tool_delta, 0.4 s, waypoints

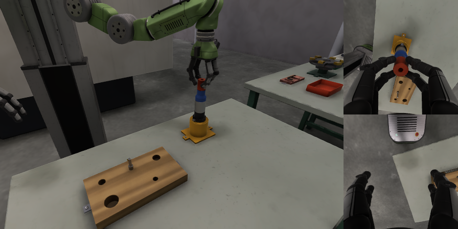R -499 258 420, 0 100 0, 95 0 31, 126, tips 18 -74 147, 18 74 147, -18 74 147, -18 -74 147. L 112 252 668, 0 100 1, 71 0 -70, 19, tips 18 17 146, 18 -18 146, -18 -18 146, -18 17 146. Base. Camera 497, -1 51 86, 100 1 0

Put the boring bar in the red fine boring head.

R500500500500500500500 L467498454500499495503t500501501i500499501m500499501r500501501 B500500500
